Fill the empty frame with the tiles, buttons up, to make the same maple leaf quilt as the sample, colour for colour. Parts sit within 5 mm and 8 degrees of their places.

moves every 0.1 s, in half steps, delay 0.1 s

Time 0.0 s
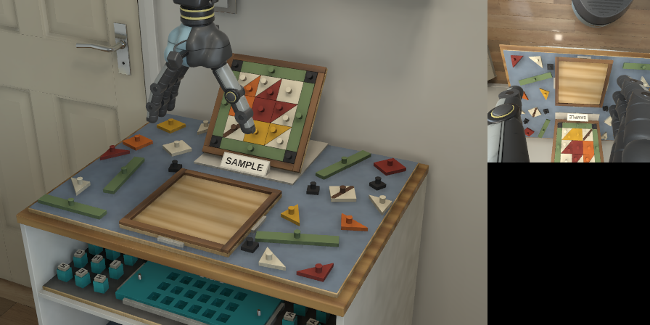C528 R476644568499600500411499545152t500408676i530590678m500590678r470590678e417499503

hold
B502500496
B507500486
B515500472
R504502498 B522499458
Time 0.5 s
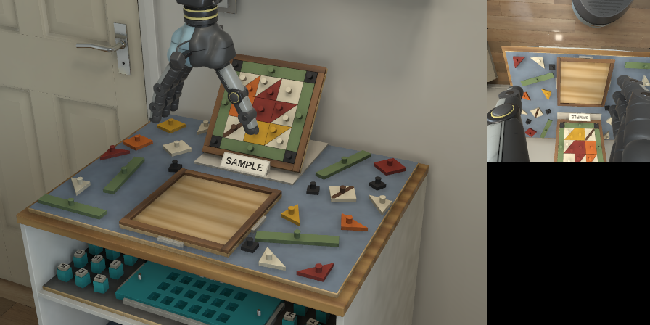C528 R479644566499600500412500547152t500408676i530590678m500590678r470590678e418499503

B528499446
R503500497 B533498437
B536498431
B538497427
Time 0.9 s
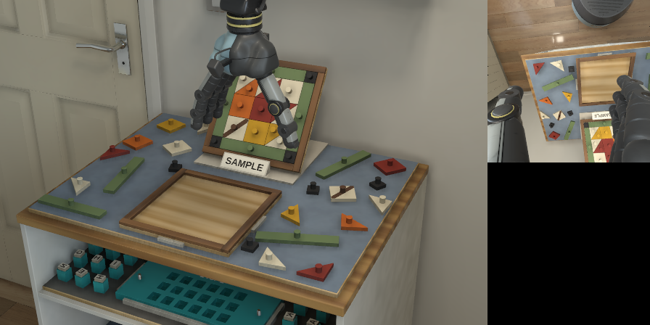C528 R503644551499600500422500562152t500408676i530590678m500590678r470590678e432499500

B538497427
R501500497 B537497430
B533498437
B529498446
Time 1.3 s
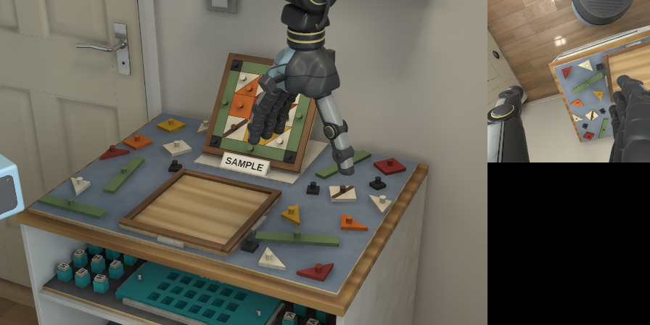C528 R523644532499600500434499575152t500408676i530590678m500590678r470590678e442499496

R498498501 B523499457
R498498501 B517499469
R497500503 B509500484
R497498503
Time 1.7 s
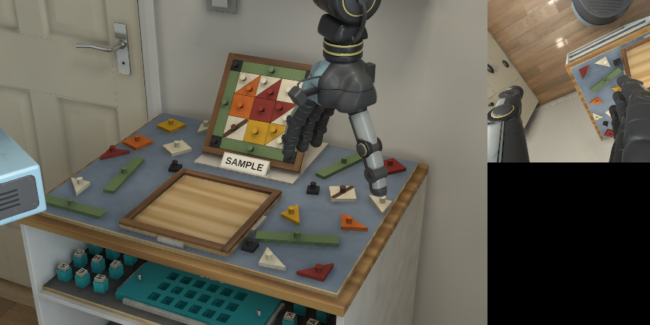C528 R534644519499600500444499583152t500408676i530590678m500590678r470590678e451499491

R497498503
hold
hold
hold
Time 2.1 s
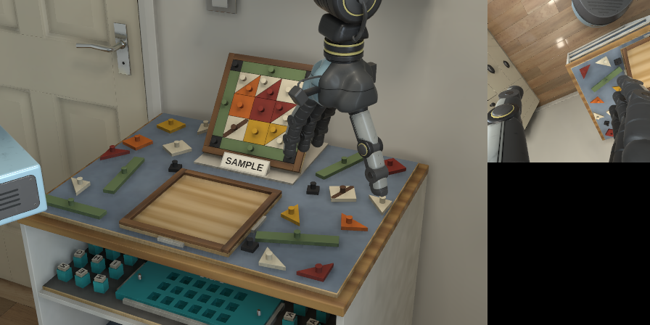C528 R533644520499600500443499582152t500408676i530590678m500590678r470590678e450499491

hold
hold
R500508500e500508500
R500518500e500518500
R500532500e500532500
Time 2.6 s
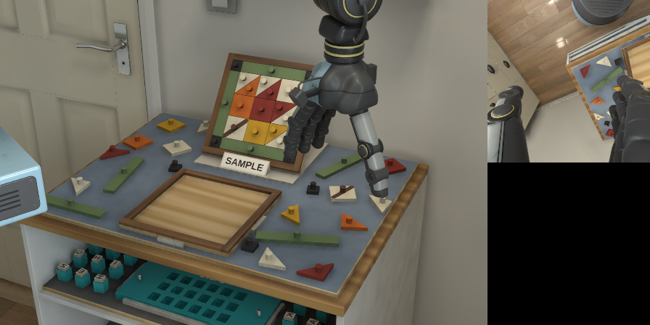C528 R533646519499600500443499583152t500408676i530590678m500590678r470590678e451501491

R500542500e500540500
R500552500e504548500
R500554500e504548500
R500550500e502546499
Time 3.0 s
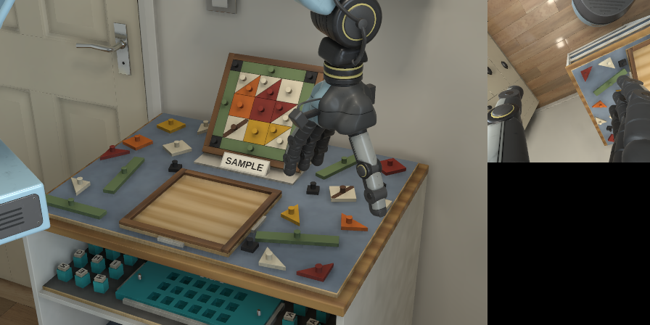C528 R533654519499600500443499582152t500408676i530590678m500590678r470590678e451508491

R500544500e500544500
R500542500e498542501
R500542500e500544500
R500544500e500544500
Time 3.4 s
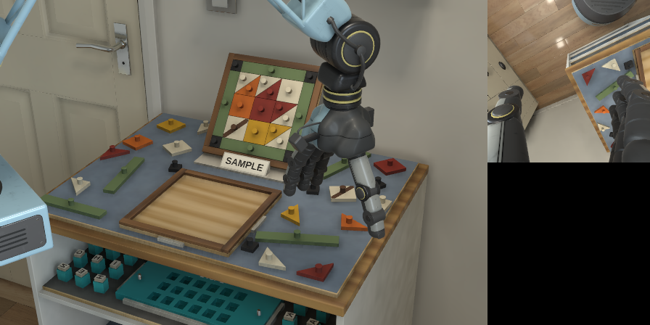C528 R533665519499600500443499582152t500408676i530590678m500590678r470590678e451519491

R500540500e497542499
R498540501e497542499
R500544500e500544500
R500544500e500544500
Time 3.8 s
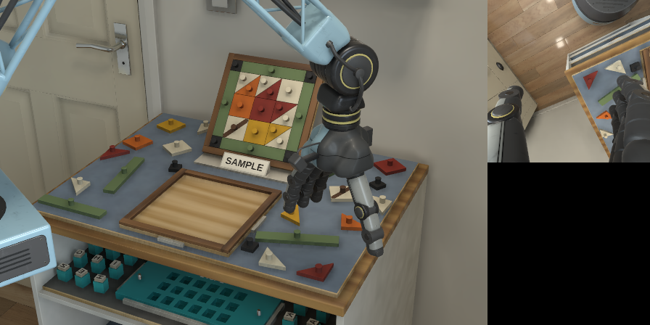C528 R533673519499600500443499582152t500408676i530590678m500590678r470590678e451526491

R500542500e500544500
R500540500e498542501
R500544500e500544500
R500542500e498544501
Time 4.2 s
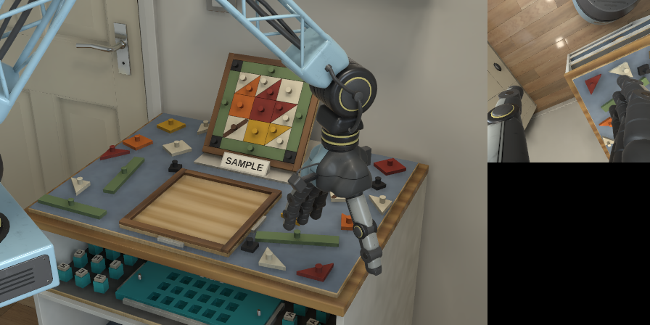C528 R533682519499600500444499583152t500408676i530590678m500590678r470590678e451535491

R500532500e493540499
R500516500e493524499
hold
R500500500
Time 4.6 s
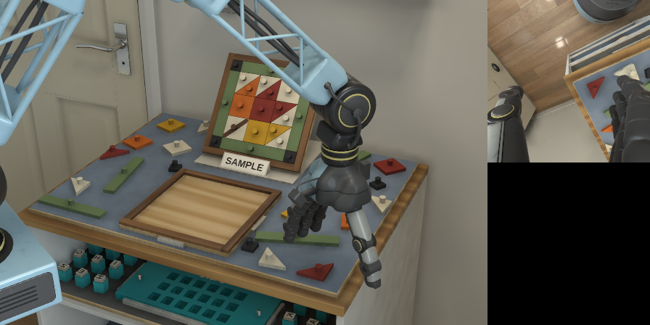C528 R533687519499600500444499583152t500408676i530590678m500590678r470590678e450543491

hold
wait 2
Ri500505498r500505498
Ri500516492r500516492
Ri500522488r500522488
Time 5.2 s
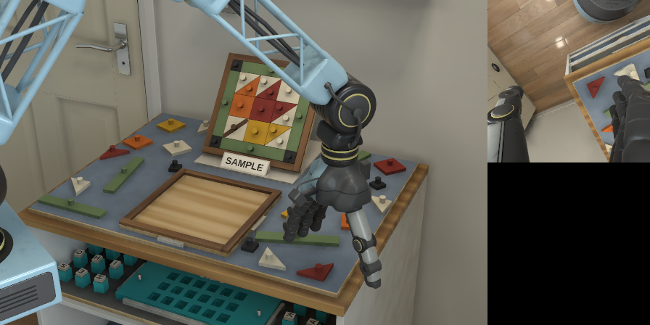C528 R533687519499600500443499583152t500408676i530595676m500590678r470595676e450543491

Ri500523486r500523486
Ri500519487r500519487
Ri500513490r500513490
Ri500509493r500509493
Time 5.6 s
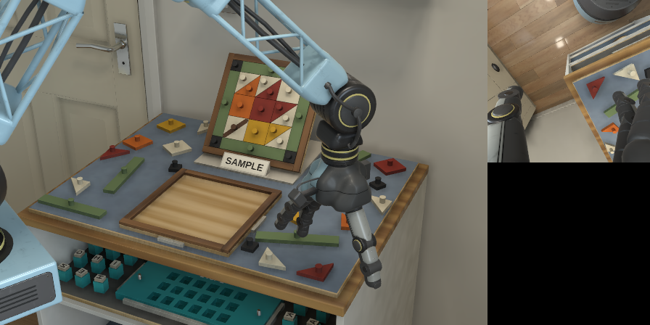C528 R533687519499600500443499583152t500407676i530618662m500590678r470618662e450543491

hold
R498500501t500502500m500499500
R494502505500504500500t500505500m500495500
R488502512499506498500t500508500m500492500
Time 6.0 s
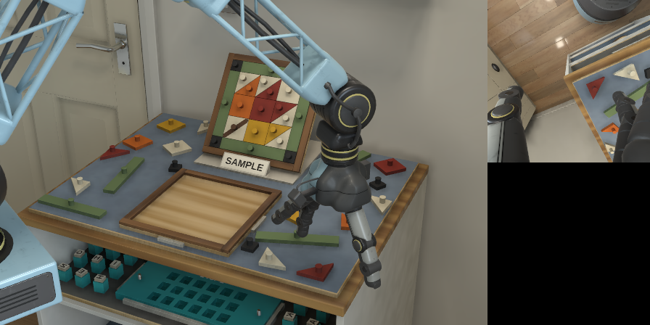C528 R533687520499600500444499583152t500409676i530625657m500588678r470625657e450543492

R480502523499512498500t500510500m500490500
R475504531499516498500t500511500m500490500
R470506536500518500500t500509500m500490500
R468508537500518500500t500507499m500489499
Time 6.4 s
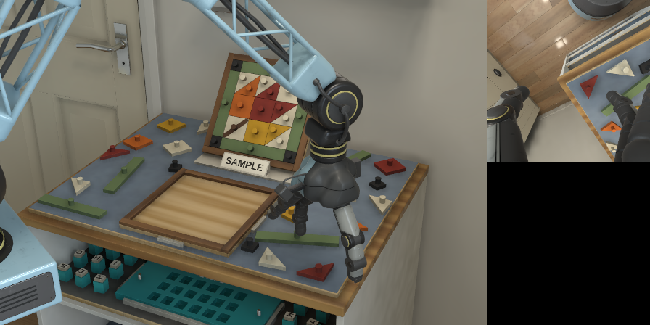C528 R528688525500600499453500588131t500421676i530625657m500576679r470625657e448541496

R467508537502518499500t500506499m500490499
R469508538502520499500t500506499m500490499
R467508539501520502500t500507500m500490500
R469508538501518502500t500508500m500489500
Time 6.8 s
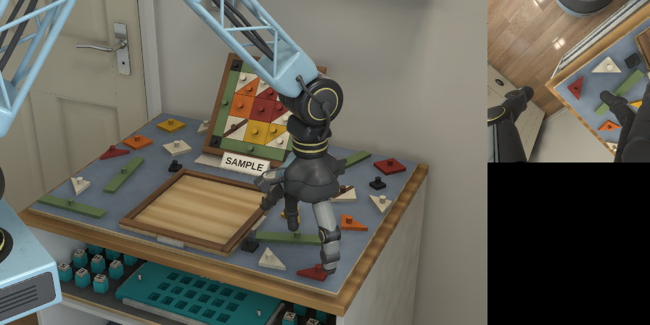C528 R521690533500600500466500594112t500428676i530625657m500563678r470625657e446539501

R467510537500518500500t500509500m500488500
R468510537500520500500t500509500m500488500
R467510537500520500500t500509500m500488500
R468510537500518500500t500509500m500488500
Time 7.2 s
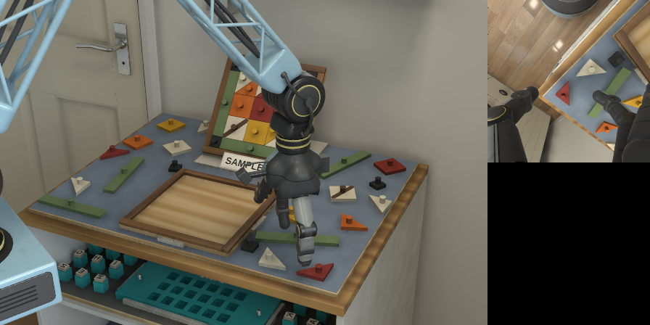C528 R515692541500600500479500598089t500437676i530625657m500550678r470625657e444538506

R468510537500518500500t500509500m500488500
R468510537501518502500t500509500m500488500
R469510538503520501500t500509500m500488500
R468510537502520499500t500509500m500488500
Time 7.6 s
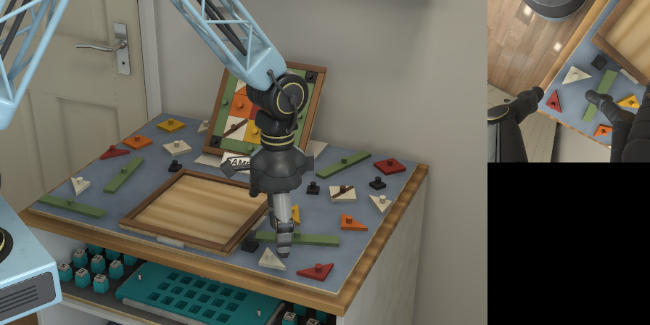C528 R508694548500600500493500600066t500447676i530625657m500536678r470625657e442537511

R467512537500518500500t500511500m500488500
R468512537500518500500t500512500m500489500
R468512537500518500500t500512500m500496500
R468512537500518500500t500512500m500495500
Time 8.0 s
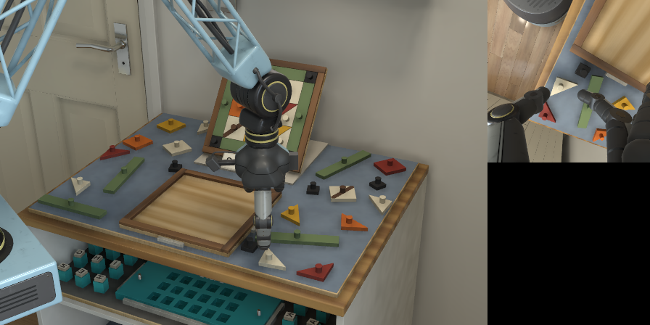C528 R503696555500600500505500600044t500457676i530625657m500524678r470625657e441537516

R471510533501516502500t500512500
R478510528501514502500t500513500
R482506519500510500500t500513500
R489504514500506500500t500504499i500499501m500492498r500499501
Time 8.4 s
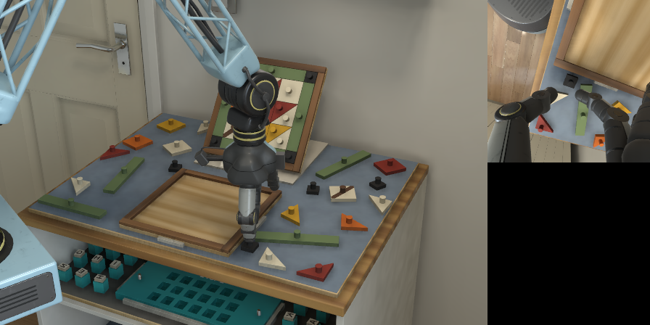C528 R497698561500600500517500599026t500472676i530625657m500521678r470625657e439537521

R494502507t500501500i500500499m500499500r500500499
Rt500502500
Rt500506499i500499500m500496499r500499500
Rt500512497i500498502m500486495r500498502
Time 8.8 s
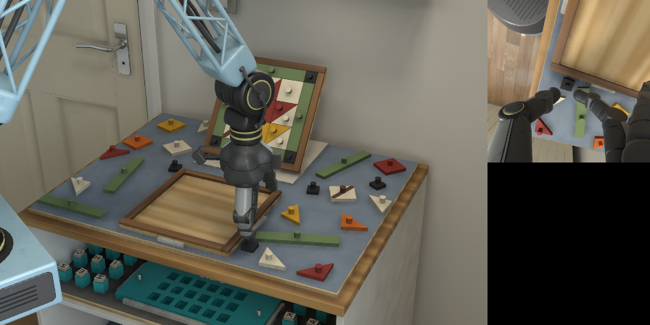C528 R496699562500600500518500598021t500474676i530621660m500519678r470621660e439537522

Rt500502500i500504496m500502501r500504496
Ri500503497r500503497
R500502500i500505496m500510503r500505496
R499516498i500503497r500503497
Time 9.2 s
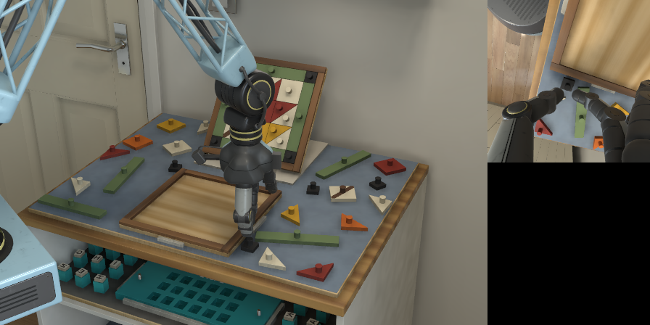C528 R496699562500600500518500598015t500479675i530619662m500518678r470619662e439537522

R501532497t500501500i500506495m500499500r500506495
R503538497t500504500m500495500
R502532499
R500520500t500504500m500495500
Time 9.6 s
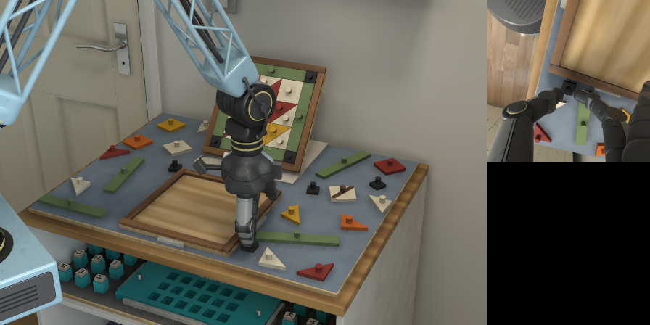C528 R496705562499600500518501598014t500480676i530623659m500517678r470623659e443539523

R500510500t500504500m500495500
R500504500t500501500m500498499
Rt500503499i500498502m500495498r500498502
Ri500495504r500495504
R500500500i500494505r500494505
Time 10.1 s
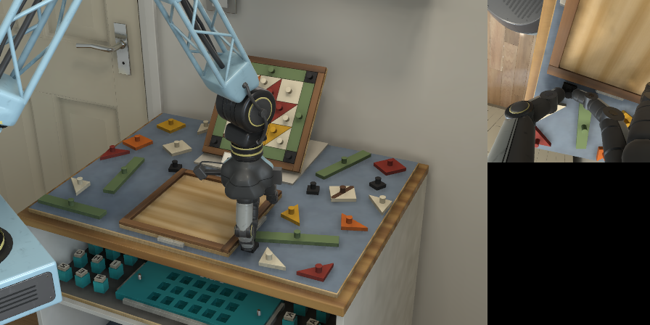C528 R496707562500600500518500598010t500481676i530624658m500515678r470624658e445541524

R500490500i500494505r500494505
R500478500i500494505r500494505
R496464502
R490456502
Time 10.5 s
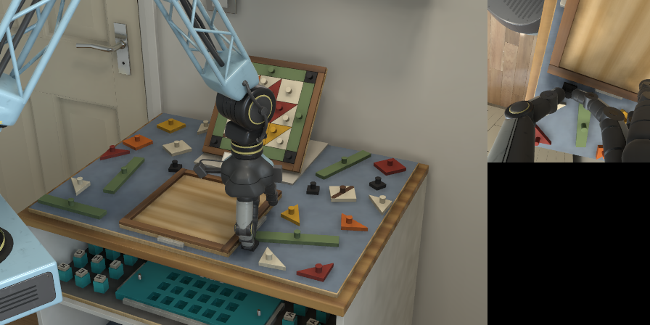C528 R496704562500600500518500598010t500482676i530616664m500515678r470616664e442539523

R466456507i500499500r500499500
R437460511
R430480515
R442502513
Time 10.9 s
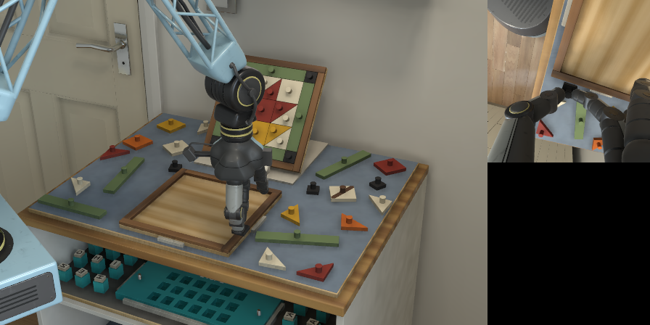C528 R490696563500600500518500598010t500482676i530611668m500515678r470611668e434534521

R470512507
hold
R498500501
hold
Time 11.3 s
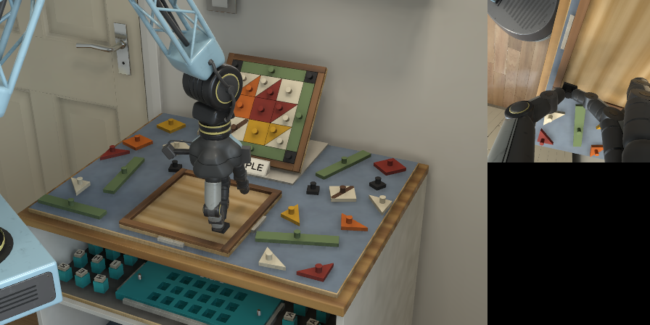C528 R482697565500600500518500598010t500482676i530609670m500515678r470609670e430533523

hold
hold
R501518497500502500500
R501534497500504500500
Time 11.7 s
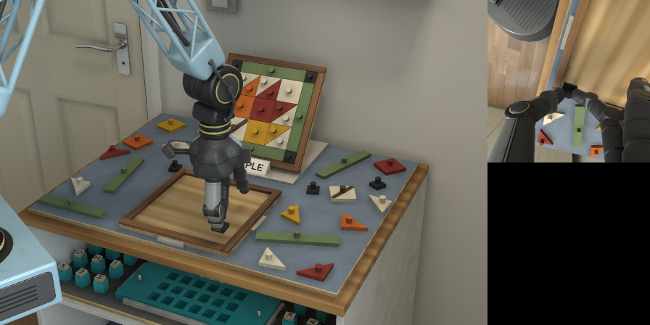C528 R482697565500600500518500598010t500482676i530609670m500515678r470609670e431533523

R500538500
R500526500
R502514495
R504508489
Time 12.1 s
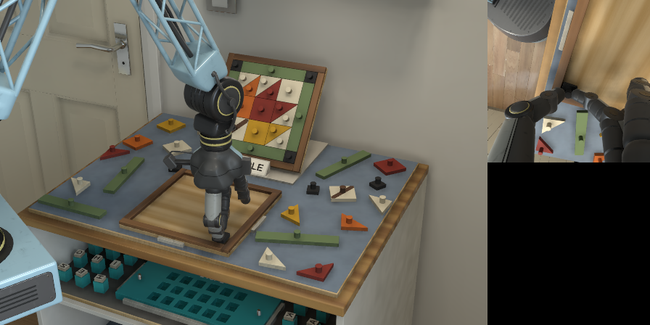C528 R482703565500600500520501598010t500482676i530609670m500515678r470609670e436536525

R503506492
R500506496
Ri500506495
hold
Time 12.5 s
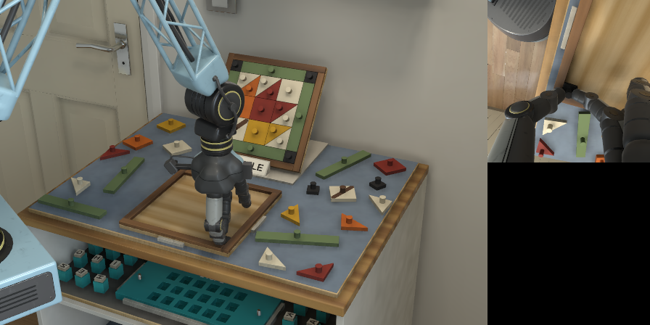C528 R483704564500600500519500598010t500482676i530609670m500515678r470609670e437536525

hold
R500500500m500495499
hold
hold
hold
R500500500
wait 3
Ri500505496r500505496
Rt500501499i500503498m500498499r500503498
R500504500t500499500i500501500m500501500r500501500
hold
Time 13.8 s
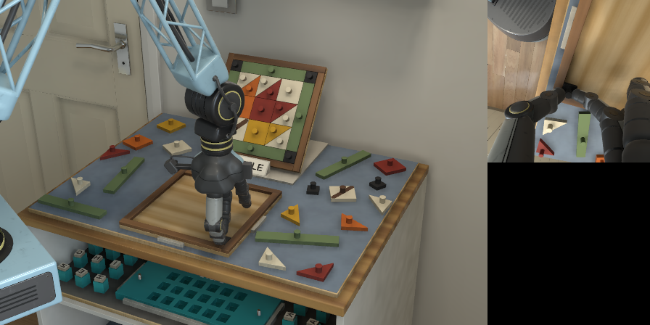C528 R483704564500600500520500598011t500482675i530609670m500515678r470609670e437536525

Rt500499500
Rt500499500i500499501m500502501r500499500
Rt500498500i500501500m500503501r500501500
Rt500496500m500505501
Rt500496500m500506501r500501500
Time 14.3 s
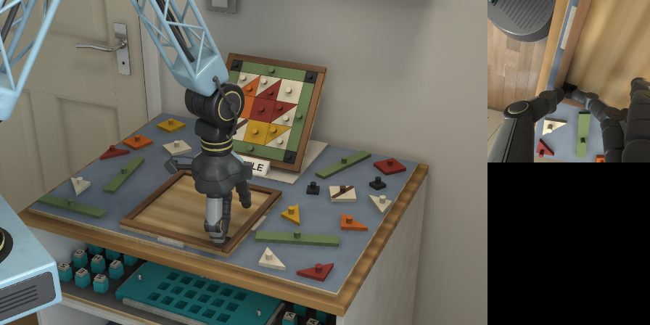C528 R483704564500600500519500598013t500480676i530610669m500516678r470609669e437536525

Rt500497500m500506501
Rt500499500m500506501
Ri500501499
Rm500499500
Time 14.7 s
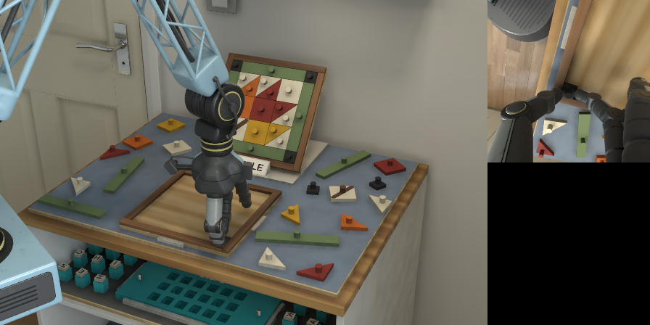C528 R483704564500600500520500598020t500478675i530608670m500521678r470609669e437536525

hold
hold
R500492500
R500480500
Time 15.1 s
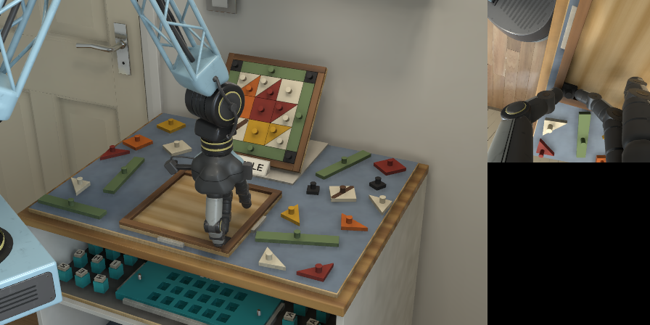C528 R483705564500600499520501598020t500478675i530604673m500521678r470609670e437536525

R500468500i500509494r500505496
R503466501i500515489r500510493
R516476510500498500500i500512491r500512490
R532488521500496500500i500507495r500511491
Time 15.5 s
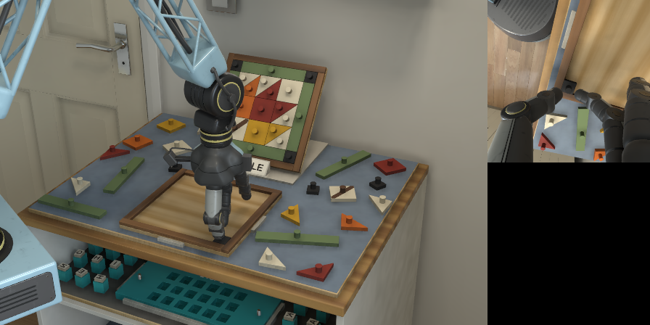C528 R483699564500600500520500598019t500477675i530610669m500520678r470612667e433534523

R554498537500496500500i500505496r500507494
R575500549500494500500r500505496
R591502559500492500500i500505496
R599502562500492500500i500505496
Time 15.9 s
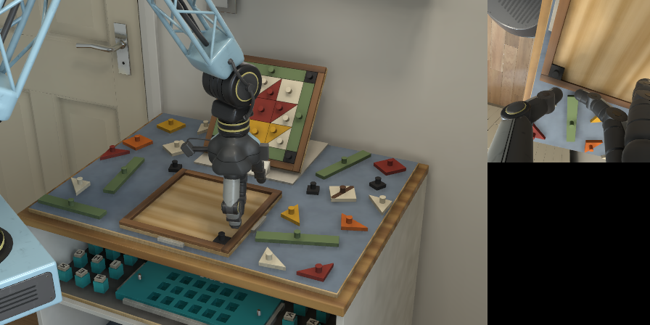C528 R493698570500600500516500599019t500477675i530615665m500520678r470623658e438537525

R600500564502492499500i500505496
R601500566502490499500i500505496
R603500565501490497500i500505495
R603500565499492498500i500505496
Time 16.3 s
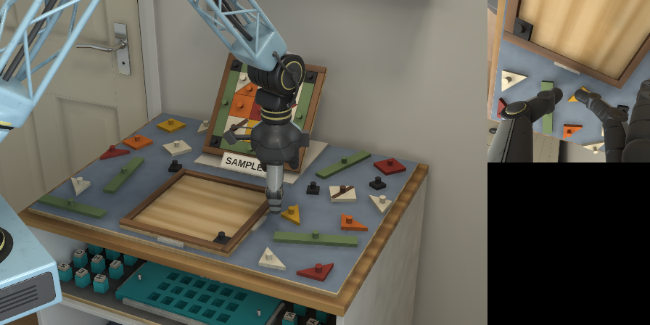C528 R516698585499600500509500600019t500477675i530620661m500520678r470625657e455549533

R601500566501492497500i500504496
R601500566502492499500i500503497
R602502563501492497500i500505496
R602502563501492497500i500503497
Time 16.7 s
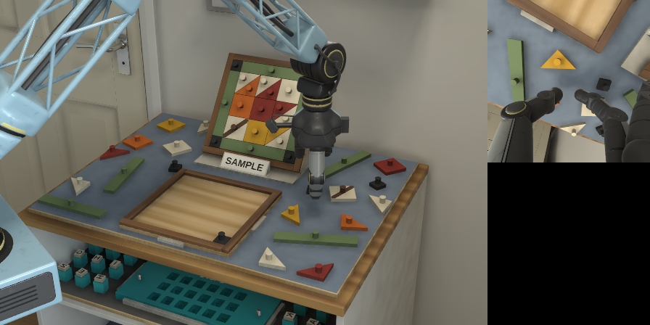C528 R537698599499600500503500600019t500477675i530620661m500520678r470625657e467563540

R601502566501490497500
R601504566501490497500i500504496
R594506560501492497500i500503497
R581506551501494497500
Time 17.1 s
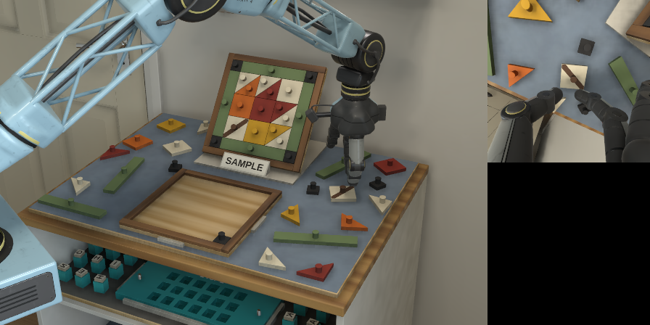C528 R555698611499600500497500600019t500477675i530620661m500520678r470625657e476576546

R560504539501494497500
R541502527i500503497
R522500514
R509500505i500503497
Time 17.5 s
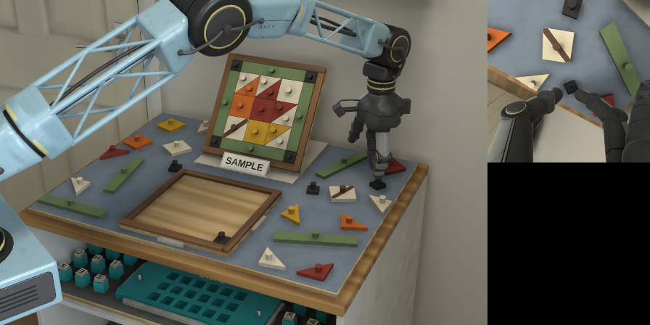C528 R569699620500600500493500600019t500477675i530619662m500520678r470625657e483593553

Ri500503497
R500500500i500506495
hold
R501510502
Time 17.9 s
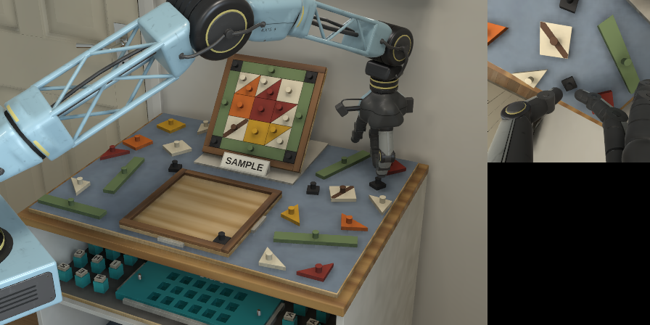C528 R570700620500600500493500600019t500477675i530619662m500520678r470625657e483593553

R498526505m500499500
R498538505t500503501m500496500
R499536503t500504501m500495500
R500524500t500504500m500494500
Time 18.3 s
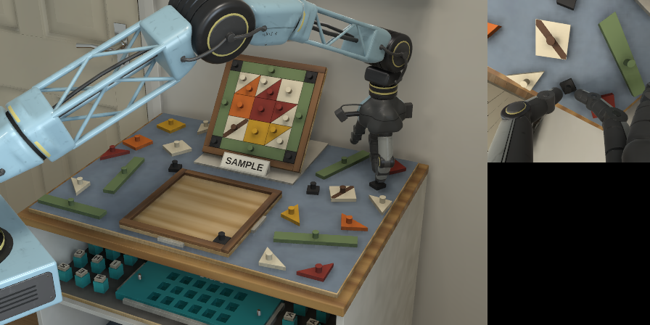C528 R570705621500600500494500600017t500478676i530624657m500519678r470625657e484596555

R500512500t500506500m500494500
Rt500506500m500494500
Rt500502499m500498499
Rt500504498i500498502m500495497r500498502
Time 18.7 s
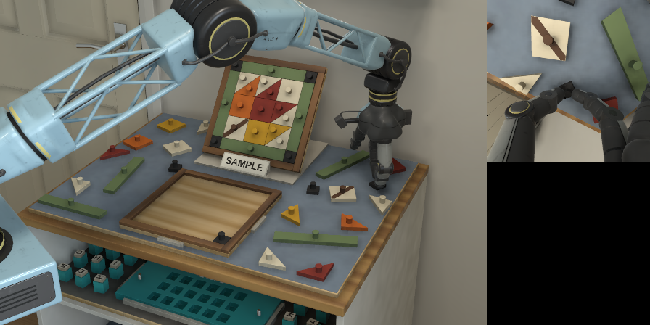C528 R570707621500600500494500600010t500481677i530624657m500515679r470625657e484596555

Ri500495504r500495504
R500496500i500494505r500493506
R500484500i500494505r500494505
R497468499i500493505m500495499r500493505
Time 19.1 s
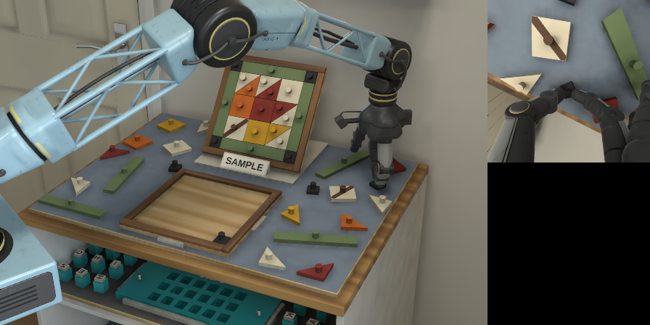C528 R570707621500600500494500600010t500481676i530619662m500515678r470619662e484596555

R496458495
R486454484500498500500
R474458468499494503500t500503499i500495503m500494498r500495504
R453466451501492502500i500495503r500495503
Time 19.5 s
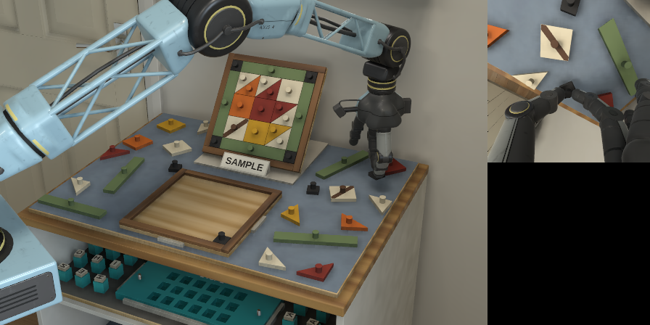C528 R568699619500600500492500600010t500482676i530613666m500515678r470613666e482591553

R434482438500490500500
R413496434500488500500r500499501
R396500436498486501500r500499500
R386500443499484503500
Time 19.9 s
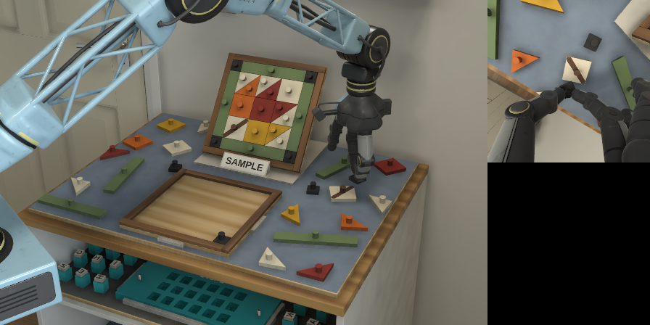C528 R553696607501600500485500599010t500482676i530608669m500515678r470610669e475574543

R380498450499484503500
R377500457499486503500
R375500463499486503500
R374498470499486503500
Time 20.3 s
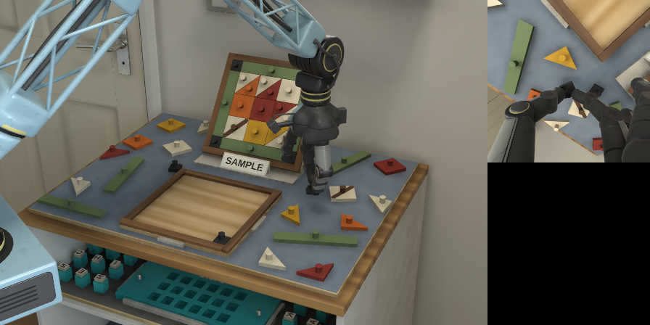C528 R525696596500600500473500596010t500482676i530608669m500515678r470607669e460553534

R374498474500486500500e440446475
R373500477500486500500
R372500480499484503500
R372500484499484503500
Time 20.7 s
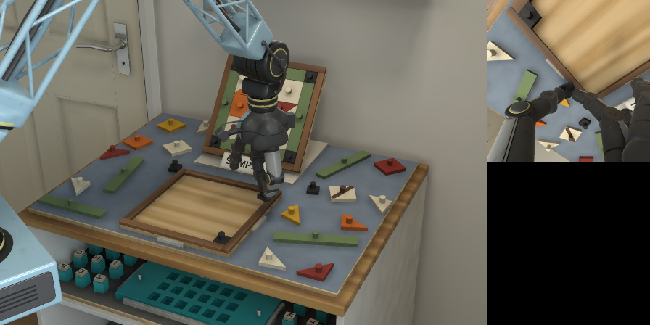C528 R502695591501600500464500593010t500482676i530608669m500515678r470608669e450545530

R372502489499484503500
R370502489499486503500
R371504491499486503500
R370504494499486503500
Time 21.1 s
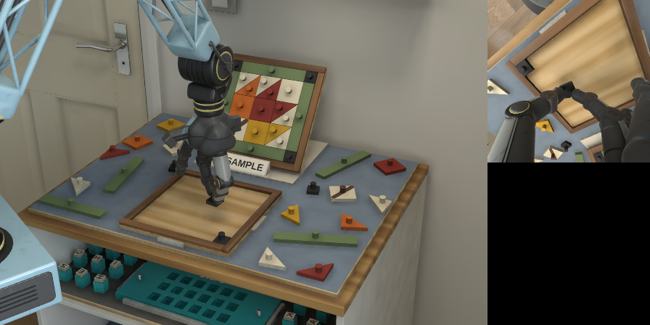C528 R472696588501600500453500588010t500482676i530608669m500515678r470608669e433535528

R370504496501484502500
R379506496501486502500
R395506497499488503500
R419506500499492503500
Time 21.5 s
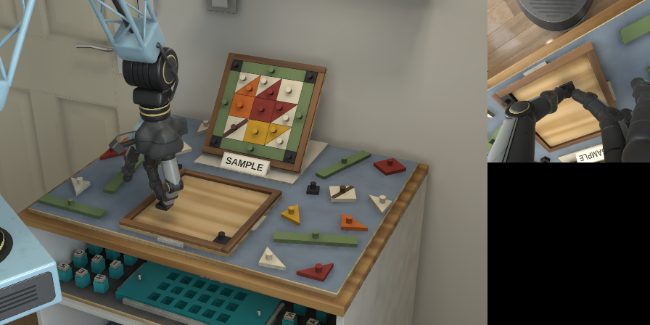C528 R448697587501600500445500583010t500482676i530608669m500515678r470608669e422530529

R445504501501494502500
R469502499
hold
hold
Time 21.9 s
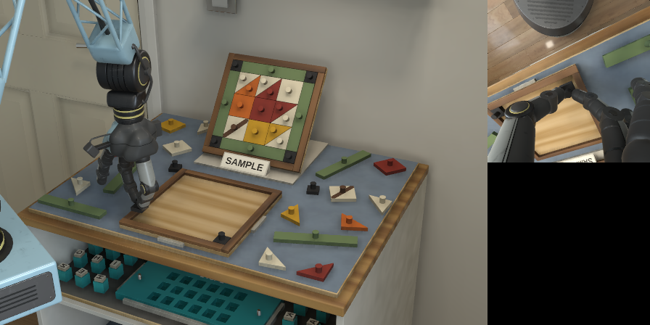C528 R440697586500600500442500582010t500482676i530608669m500515678r470608669e418529529

hold
hold
R500512500
R502526499
